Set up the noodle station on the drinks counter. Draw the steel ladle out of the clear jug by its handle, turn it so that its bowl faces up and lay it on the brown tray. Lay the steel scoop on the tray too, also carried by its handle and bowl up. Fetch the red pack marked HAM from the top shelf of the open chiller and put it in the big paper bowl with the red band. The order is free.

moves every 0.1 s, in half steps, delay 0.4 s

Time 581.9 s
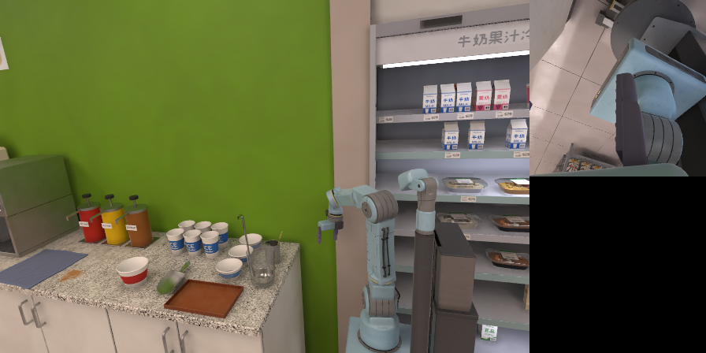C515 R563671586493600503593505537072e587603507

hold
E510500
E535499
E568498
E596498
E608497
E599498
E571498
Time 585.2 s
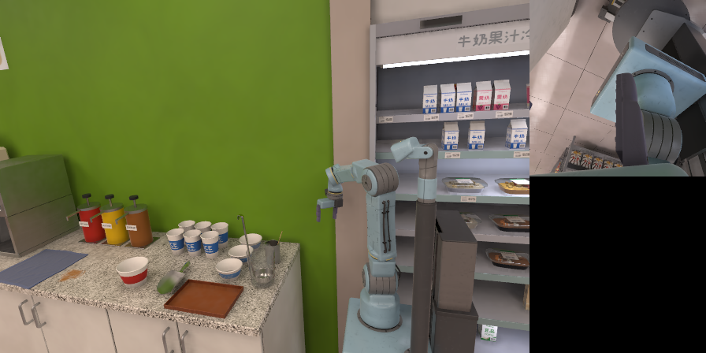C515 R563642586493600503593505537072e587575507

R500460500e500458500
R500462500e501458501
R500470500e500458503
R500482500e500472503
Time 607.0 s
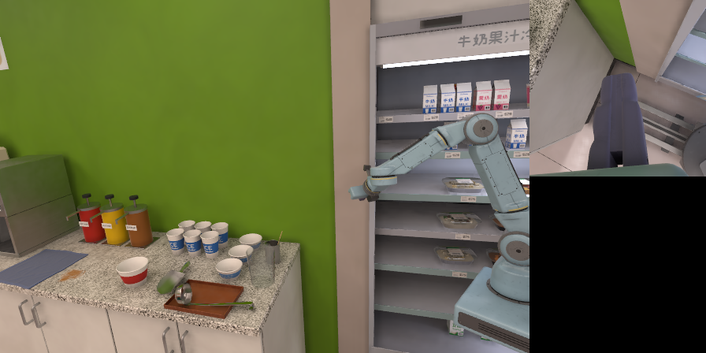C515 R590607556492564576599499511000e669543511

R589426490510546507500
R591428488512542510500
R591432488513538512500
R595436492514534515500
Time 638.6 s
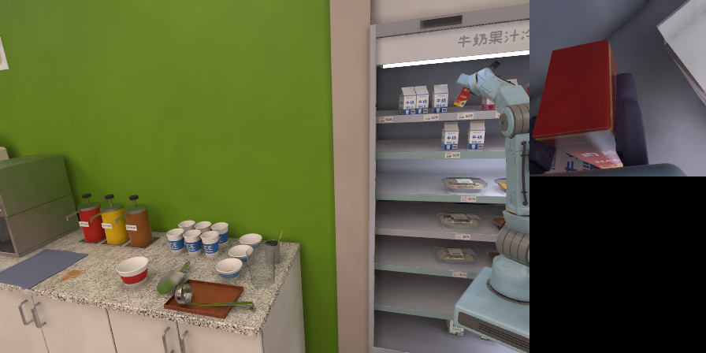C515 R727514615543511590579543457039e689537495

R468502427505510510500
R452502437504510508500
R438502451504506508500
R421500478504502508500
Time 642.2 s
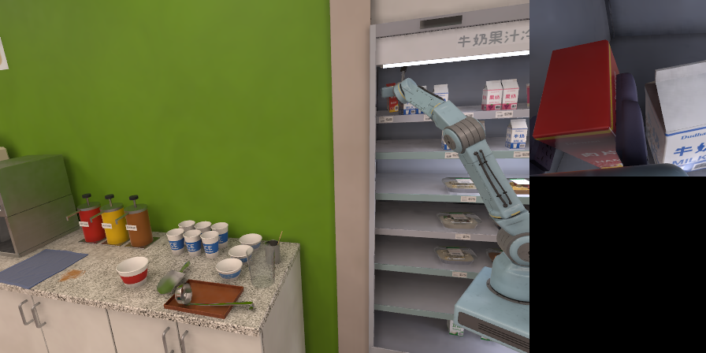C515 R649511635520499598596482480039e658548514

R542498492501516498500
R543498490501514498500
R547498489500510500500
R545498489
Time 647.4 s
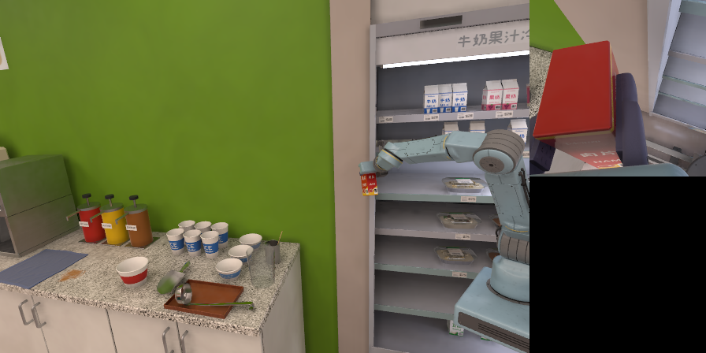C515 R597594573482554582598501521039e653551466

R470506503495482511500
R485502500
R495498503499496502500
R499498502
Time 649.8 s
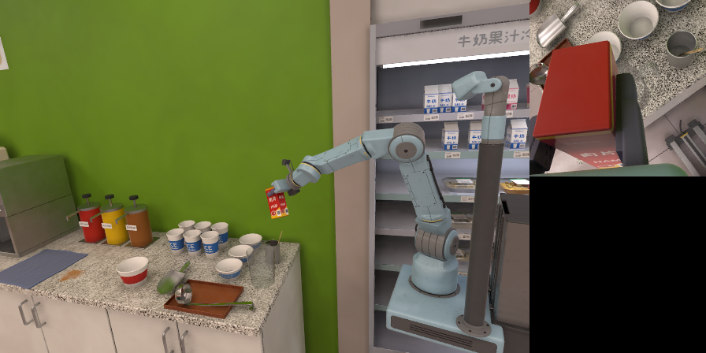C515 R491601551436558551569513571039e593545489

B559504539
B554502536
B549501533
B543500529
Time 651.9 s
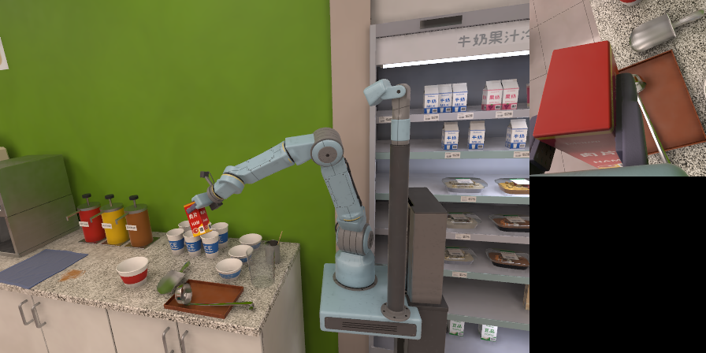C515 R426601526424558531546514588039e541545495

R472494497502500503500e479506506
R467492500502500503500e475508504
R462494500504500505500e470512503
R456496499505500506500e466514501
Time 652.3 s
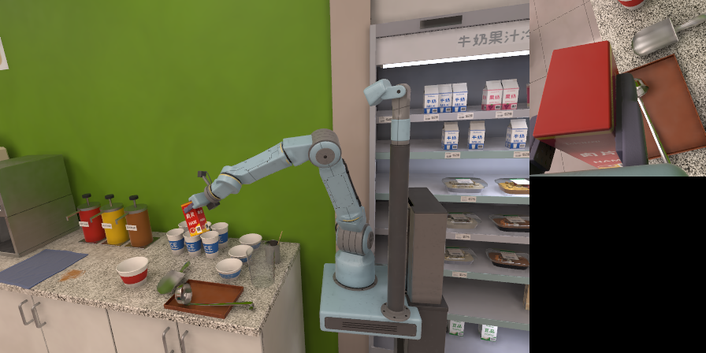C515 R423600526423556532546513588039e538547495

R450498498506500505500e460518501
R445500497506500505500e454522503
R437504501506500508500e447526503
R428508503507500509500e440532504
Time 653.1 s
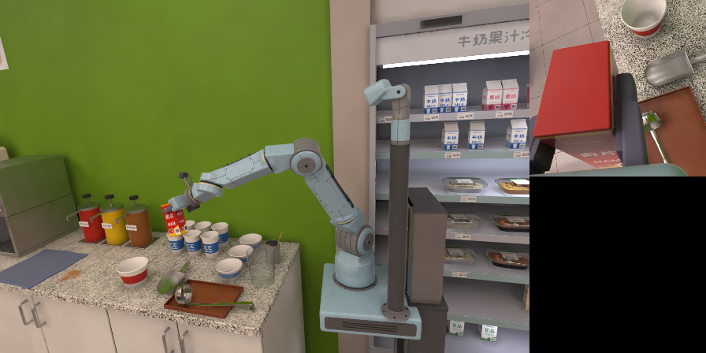C515 R402599526420547536545510589039e519555496

R428532518509498508500e435554515
R432534523509498508500e438554518
R437536526507498509500e442556520
R442536530507498509500e449554522
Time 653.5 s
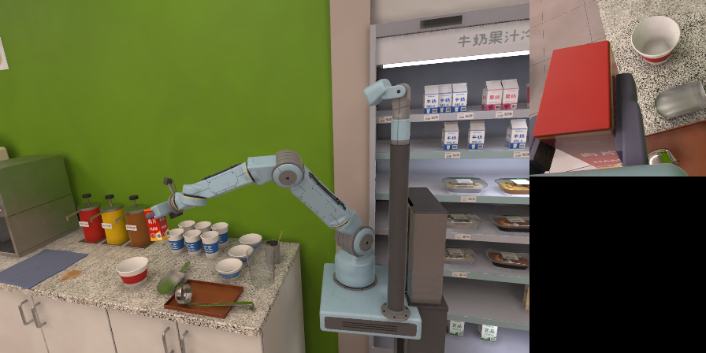C515 R385604528416539538544507590039e504565499

R448536531509498508500e453554524
R452534533509498508500e457550529
R456534534506498508500e461550531
R461532538506498508500e464548535
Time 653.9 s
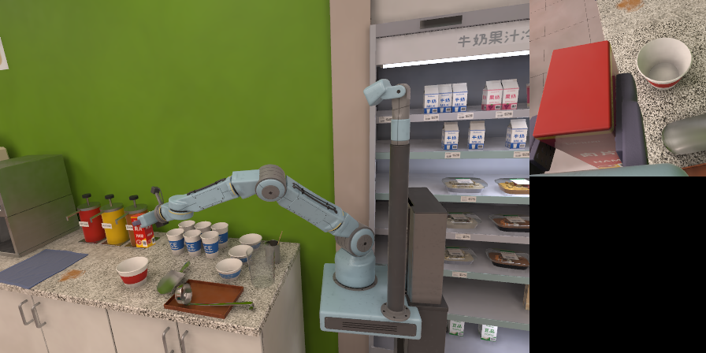C515 R370612533414532539543505590039e492577504

R464534541508498507500e467548539
R465532543505498506500e469548542
R469530545505498506500e472548542
R474530548506498508500e476546541
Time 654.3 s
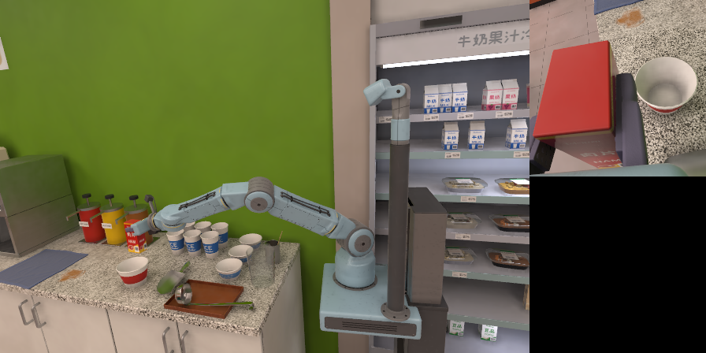C515 R360620541412525540542502591039e483588511

R478528550506500508500e478546543
R479528552506500505500e480546543
R483526549506500505500e484544541
R487522545504500505500e488538537
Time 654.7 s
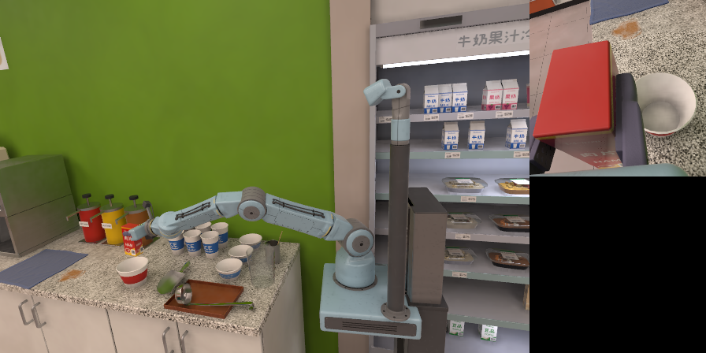C515 R353627550410519540540500591039e477598520

R490518543504500505500e490534533
R494514538
R495512529502500503500
R497508522502500503500
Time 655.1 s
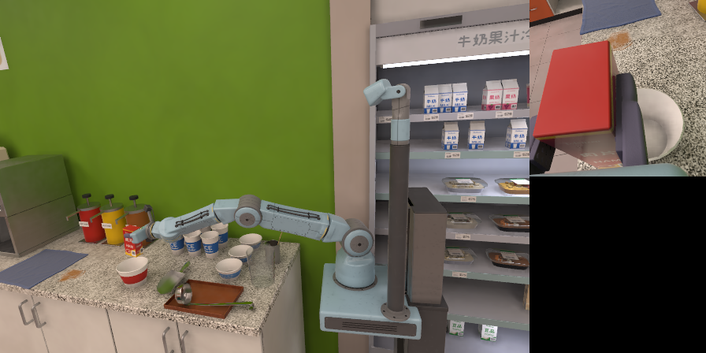C515 R349633561410513540541498591039e473608528

R498506514
hold
hold
R500500500
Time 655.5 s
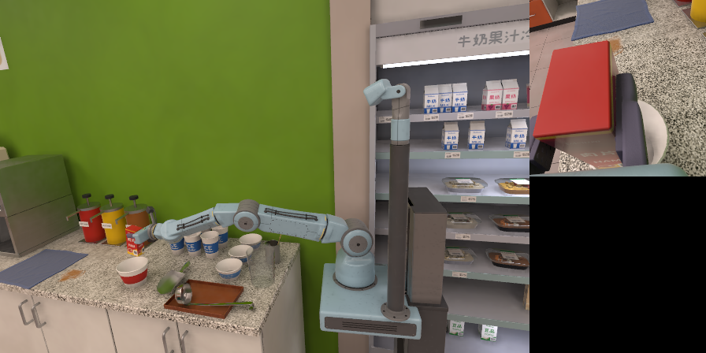C515 R347637569409510541541497591039e472613533

hold
hold
R498510501500496500500
R496522501500494500500
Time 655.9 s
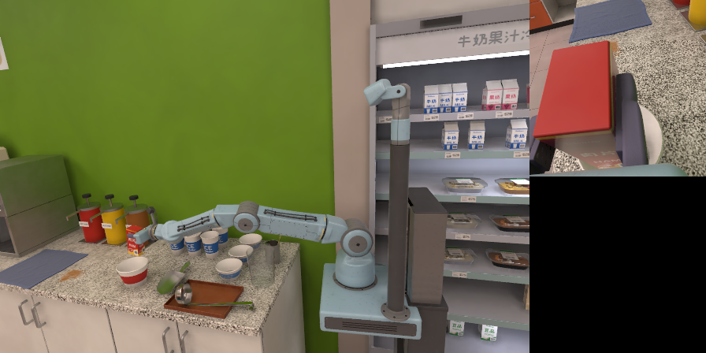C515 R347637570409510541541497591039e472614534

R491540502501496502500
R492550499
R493558501
R494558502
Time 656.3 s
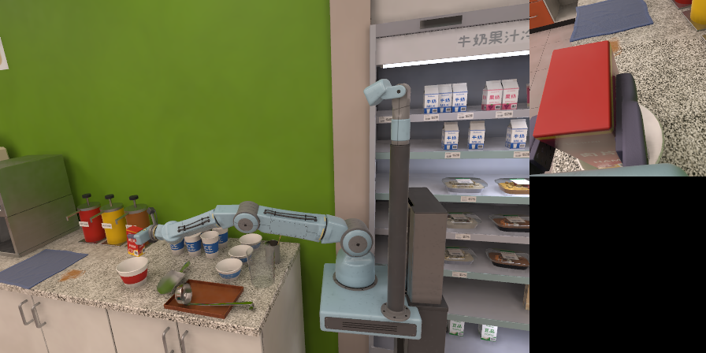C515 R347640570408510538538497592039e472615535

R496560501
R500556500
R504546499
R509538498499500498500
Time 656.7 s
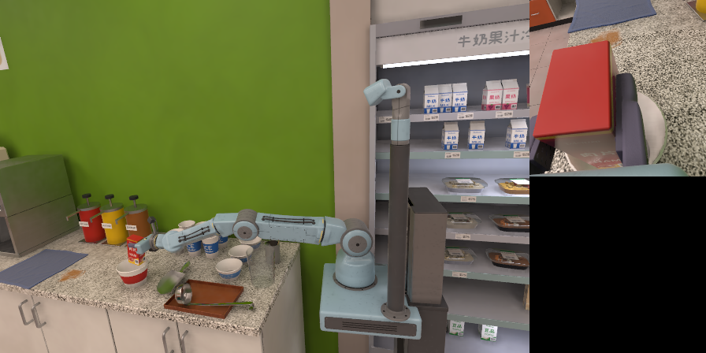C515 R345653570408509538538496592039e470625536

R515530496498498497500
R518522496
R510516497499500498500
R499516498
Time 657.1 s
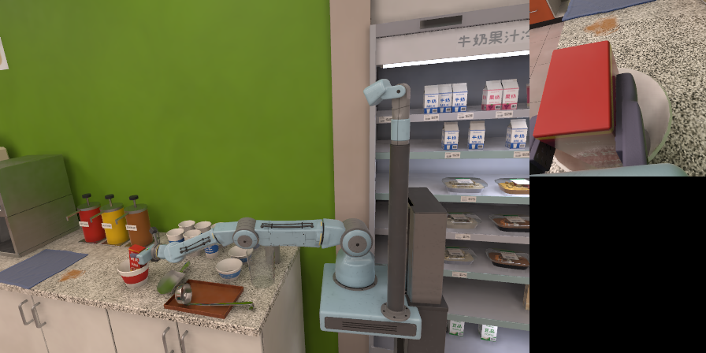C515 R346662570408510538538497592039e469631536

R491512502
R490508503
R492502503
hold
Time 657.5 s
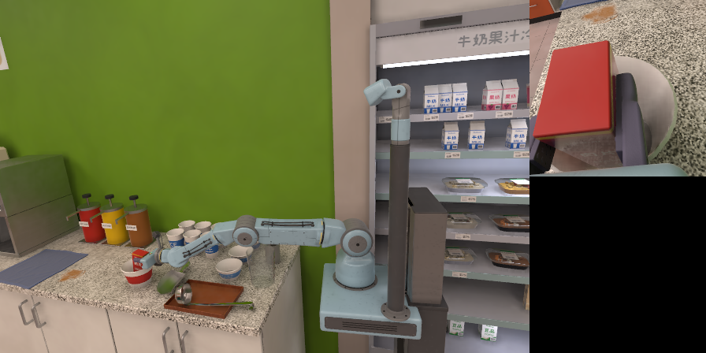C515 R348666569408511538538497593039e469629535

R500500500
hold
hold
hold
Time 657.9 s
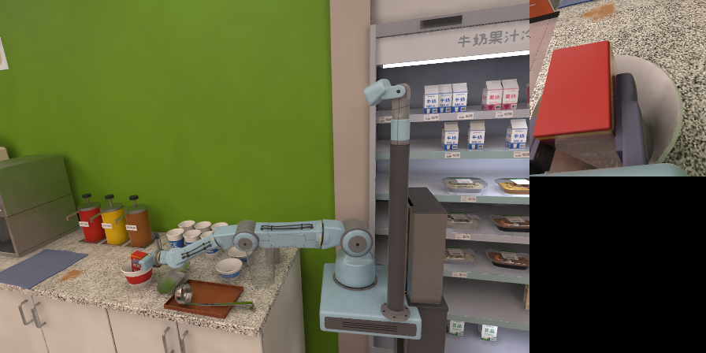C515 R347667570408511538538497593039e469634536

R500502500
R500506500499500496500
R500510500498500494500
R500510500496500495500
R500512500
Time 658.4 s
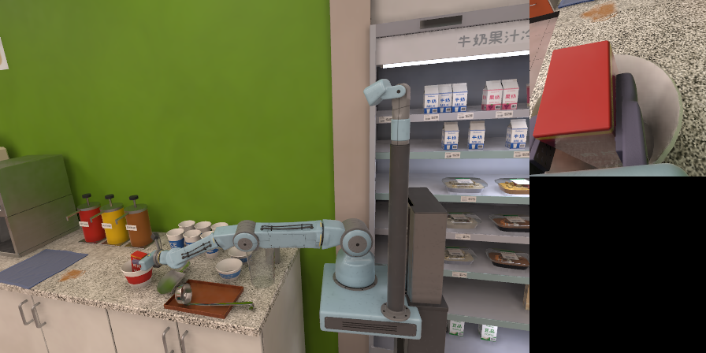C515 R347667570408511538538497593039e469634536

R500512500
R500512500
R500512500
R501510502
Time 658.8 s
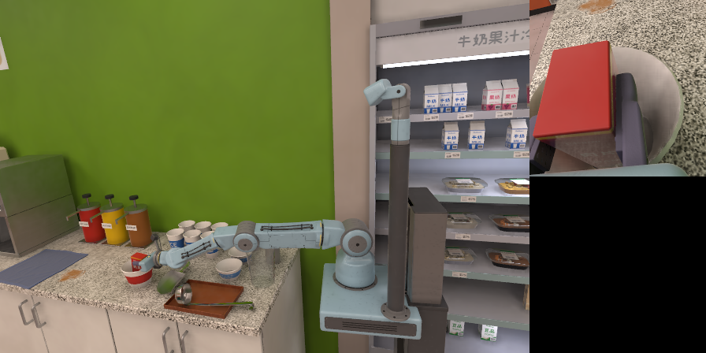C515 R347670570409515537538497593039e469635536

R501500502
hold
hold
hold
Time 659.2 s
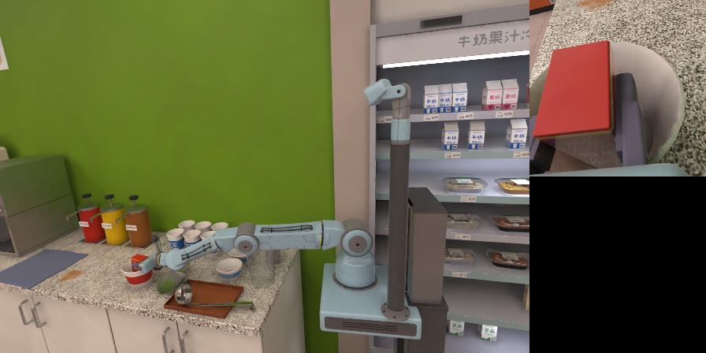C515 R347671570408515537538498593039e469637537

hold
hold
R500500500502500499518
hold
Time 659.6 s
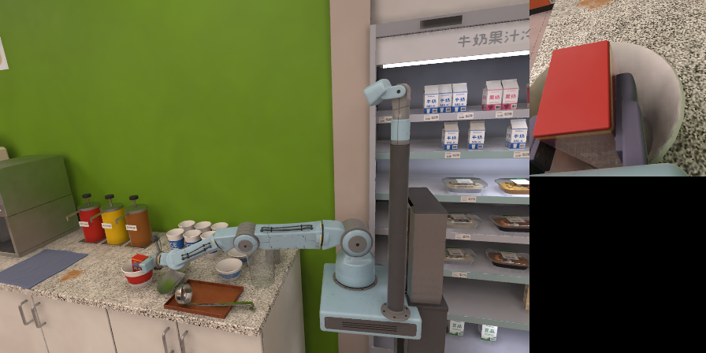C515 R347671570409515537538497593039e469636537

hold
hold
hold
hold
hold
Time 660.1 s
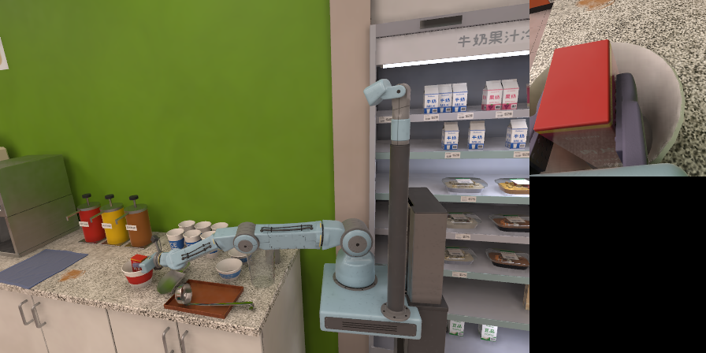C515 R347671570409515538538496593053e469636536

R501500502
R501496502
R504492502
R510482500497504500500
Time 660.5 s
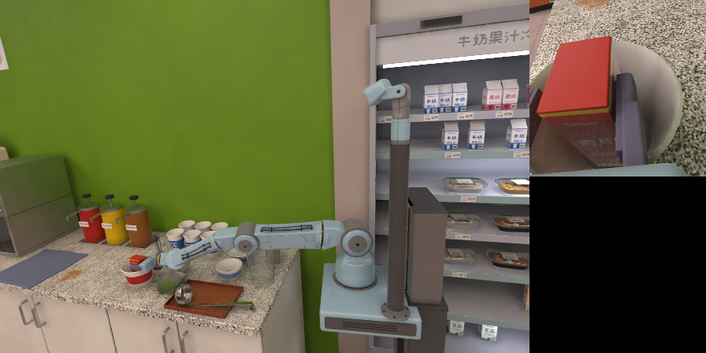C515 R347671570409515538537496593057e469636536

R518466501493508501500
R530456499487514503500
R543454497480522503500
R549458495476526501500
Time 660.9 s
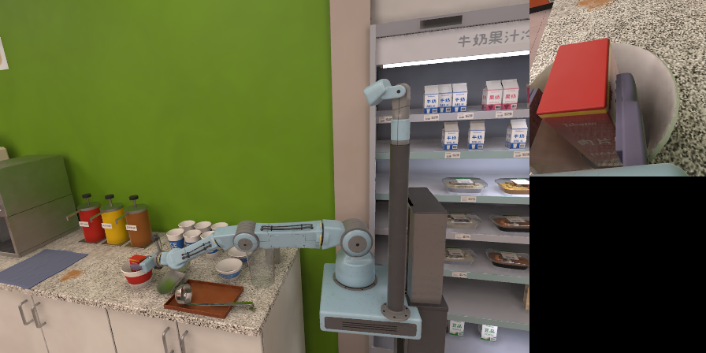C515 R348669570409516538539497592057e469632536

R550462496474528502500
R549472497474530502500
R546480497474530502500
R546486497474530502500
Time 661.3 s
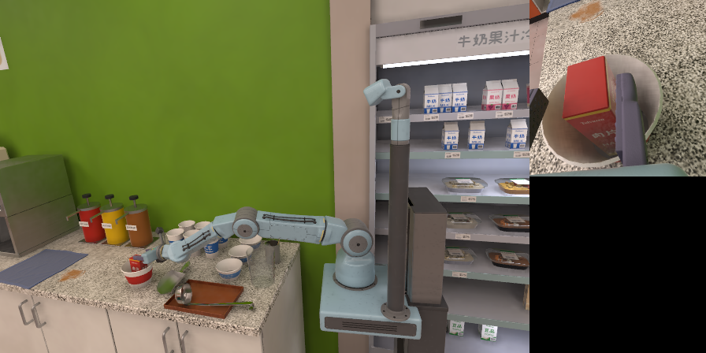C515 R357659570416521550553512584057e472614530

R546494500474530502500
R543504500474528502477
R540516502474528500500
R538528506473528498500
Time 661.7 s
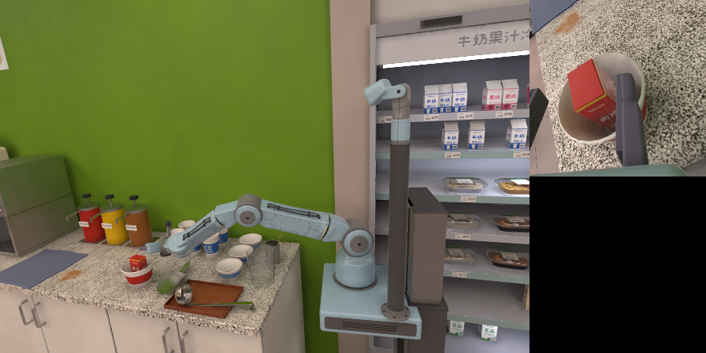C515 R366655569426529561568526569057e475602526

R536538507472528497500
R533542507474528495500
R531546507474528495500
R529546505473528498500
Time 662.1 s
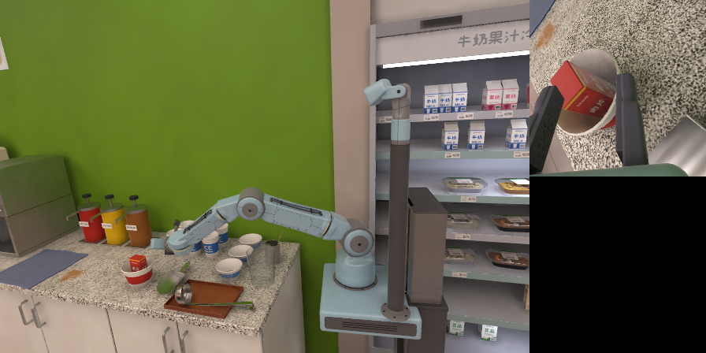C515 R375657570440541569580538547034e477597526

R529542505473528498500
R527540502475528497500
R524538502476528498500
R524534502476528498500
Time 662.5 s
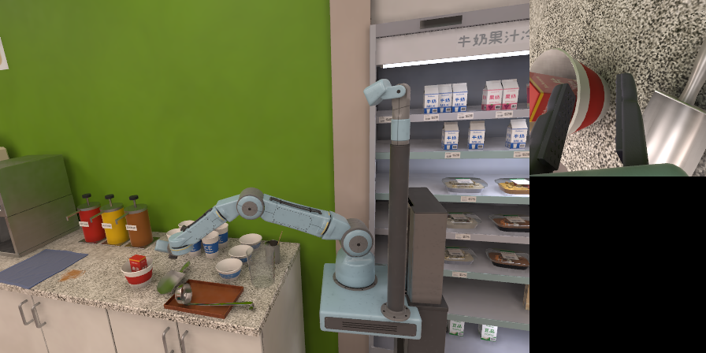C515 R382667571456556570588543521034e476599530

R524532502476528498500
R521530501479526499500
R514522499483518498500
R507512499492510499500
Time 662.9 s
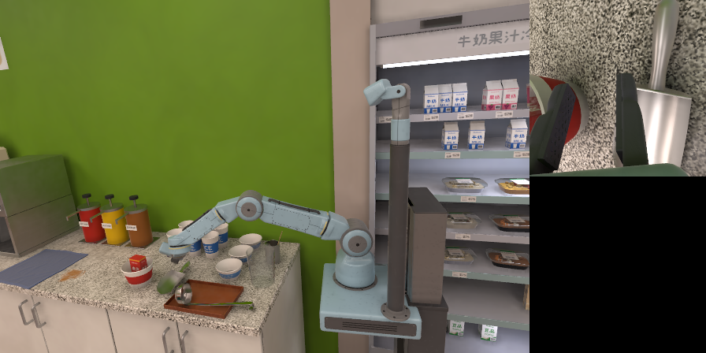C515 R388676571473571565590543490034e475603534

R503506500497504500500
hold
hold
hold
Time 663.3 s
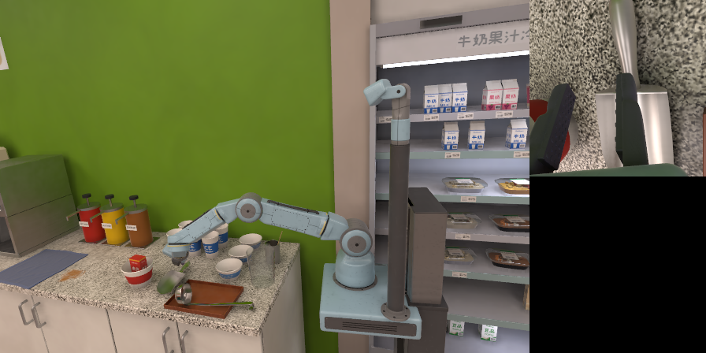C515 R391680572482577561588540476034e475605537

R498508501
R498518501500502500500
R497532500
R494542499498504501500
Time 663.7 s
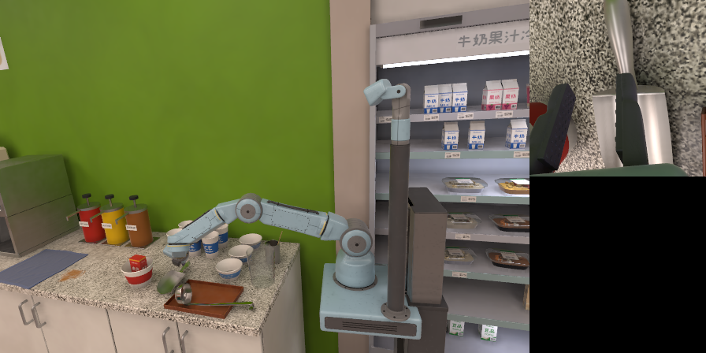C515 R391680571482577561588540476034e475606537

R494544502
R493540508500502500500
R496528511
R497522512
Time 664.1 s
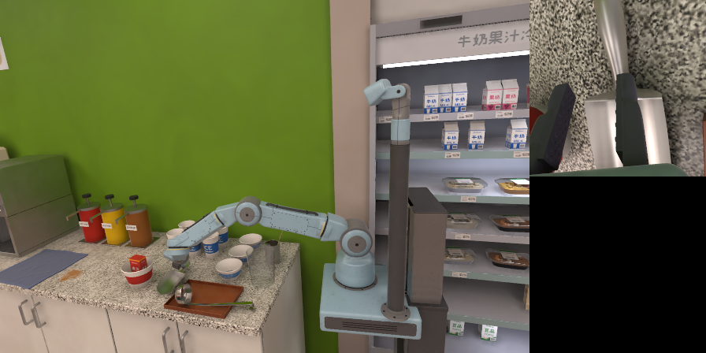C515 R390687572483578560588540473034e473611537

R497512510
R498510507
hold
hold
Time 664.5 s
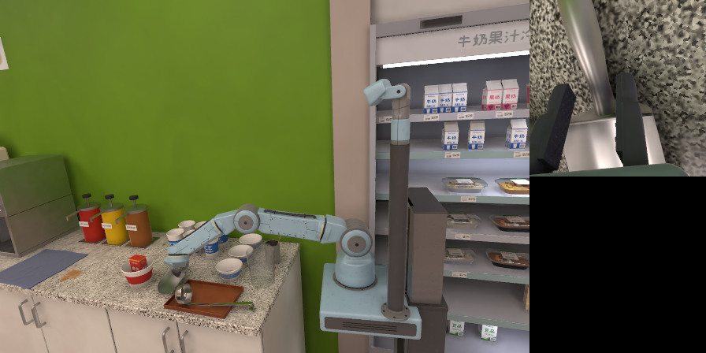C515 R389693574483578561587540473034e471617538

R500504500500500500490
R500504500500500500490
R500504500500500500490
R499504498500500500490
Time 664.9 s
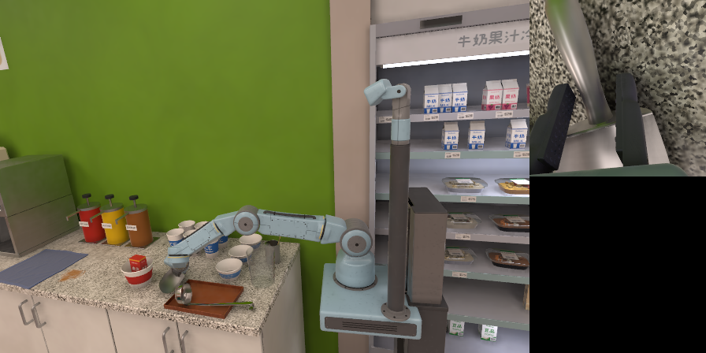C515 R389694574483578561587540473034e471618538

R499504498500500500476
R500502500
hold
hold
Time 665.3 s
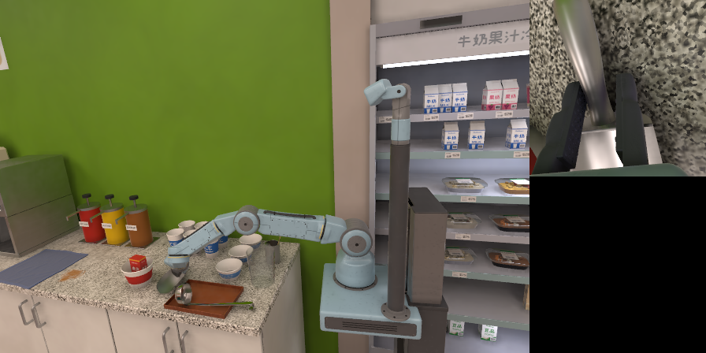C515 R389694574483578561587540473019e471618538

hold
hold
R502490499
R502474499
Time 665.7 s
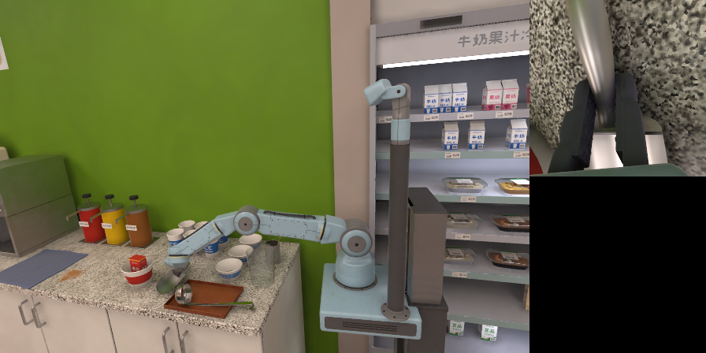C515 R389694574483578560587541473016e471618538

R499448498
R499434498e508464507
R499442498499502498500
R500462500
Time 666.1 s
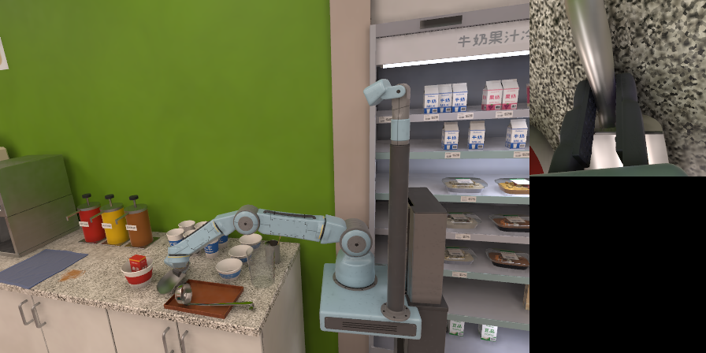C515 R389690574483578561587540473016e472617538

R500482500
R500492500
hold
hold
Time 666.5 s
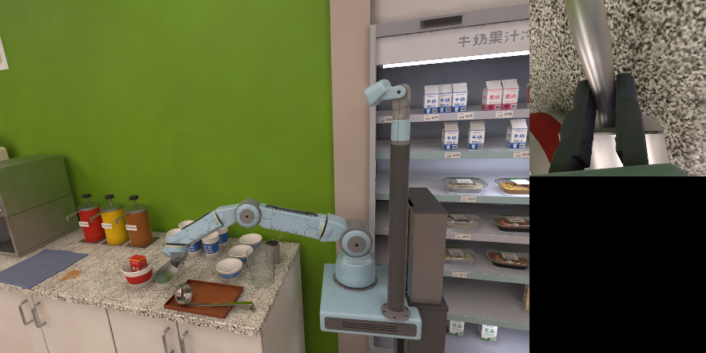C515 R389680574484578560588539472016e473611539

R503490498500494500500
R505480494502486499500
R514466489502476499500
R520460484503470498500
R528458481504466499500
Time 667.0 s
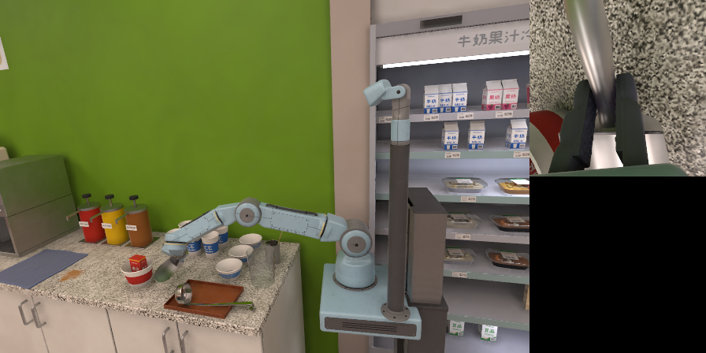C515 R389679574484578560588539472016e474609539

R531468478506464498500
R533474477506464498500
R537480476506466498500
R537486473504464499500
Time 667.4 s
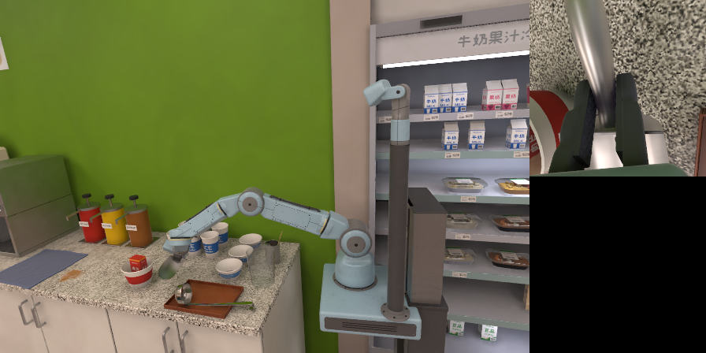C515 R392672571473577558592539491016e480593539

R535492473503464500500
R532498473503464500500
R527502469500464500500
R522506470496464498500e521474511
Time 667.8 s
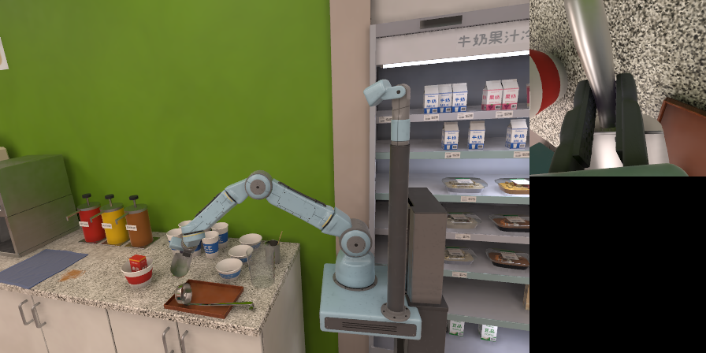C515 R401667565457575551590537521016e488579538

R521512471495466496500e516482518
R517518469495464496500e512490519
R511520466495464497500e507496522
R511524469494464495500e505502532
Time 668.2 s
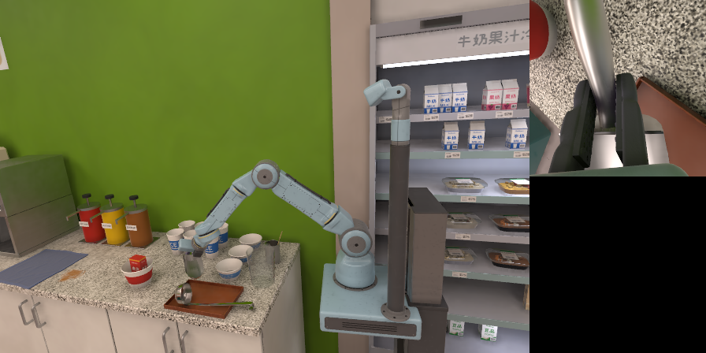C515 R407667559445575538581537545016e494572537

R509528470494466495500e502510544
R508534468495464496500
R507538467497464500500
R507548467497464502500
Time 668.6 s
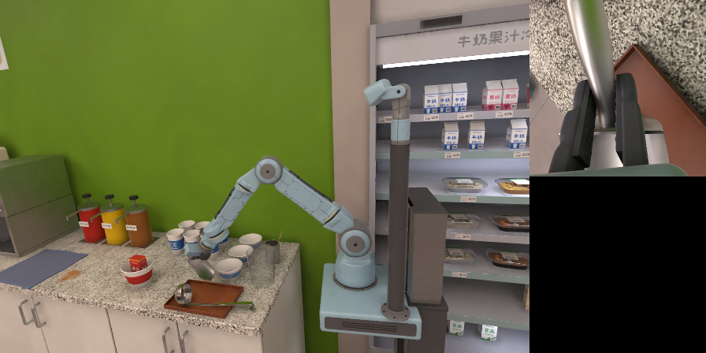C515 R410670552440577521570537561016e496571542

R507552469497466502500
R504548479497476502500
R503540488498486501500
R501524494
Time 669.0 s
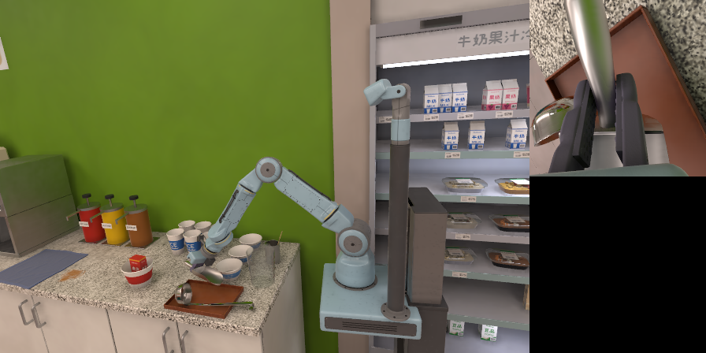C515 R412680544438579500549538578016e496577557

hold
hold
hold
R503502500
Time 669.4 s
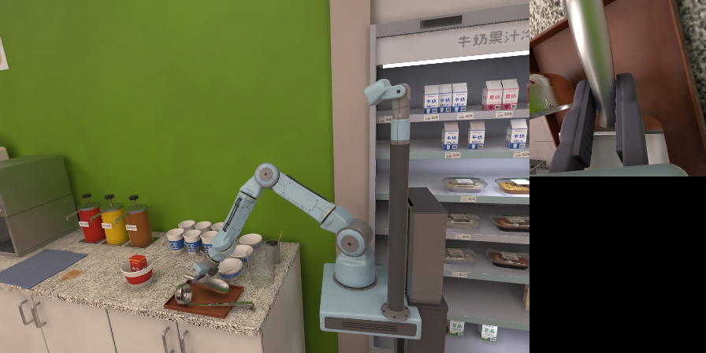C515 R413688541438578492538540583016e494586567

R503508498
R503510498
R502512499499502498500
R503510500
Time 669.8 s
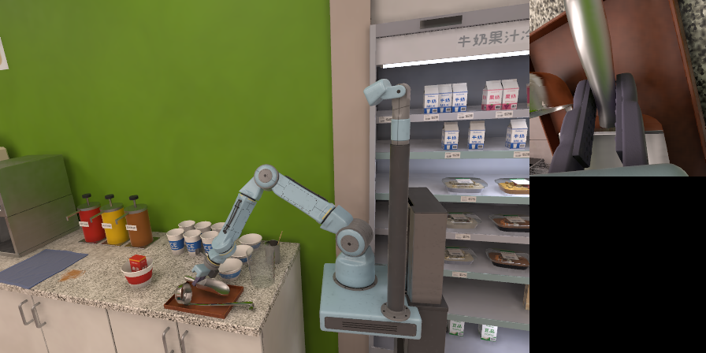C515 R413688541438578492538540583016e494586567

R502512499
R502512499
R500510500
R501510502
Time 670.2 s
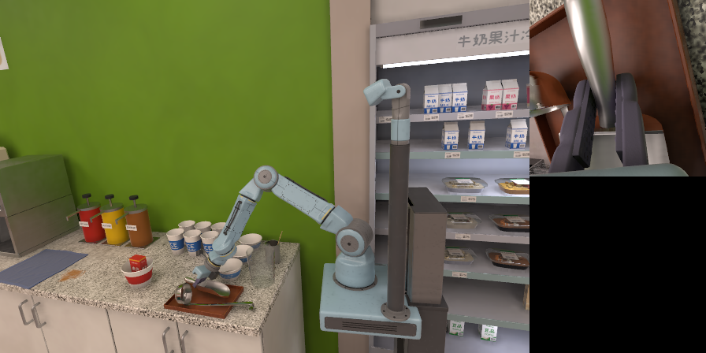C515 R413690541438578492539540583016e493588568

R500496500
hold
hold
hold
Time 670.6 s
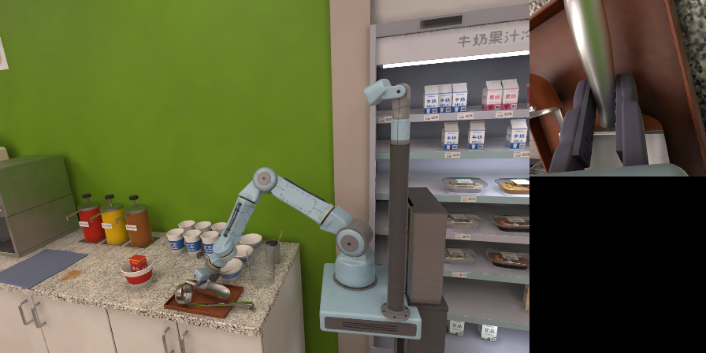C515 R414693540439579492540540582016e492589568

hold
hold
R500500500500500500510
R500500500500500500509
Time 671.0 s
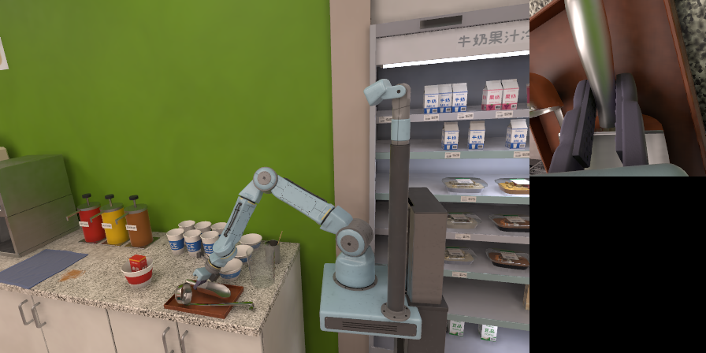C515 R414692540438578492539540583016e492589568

hold
hold
hold
hold
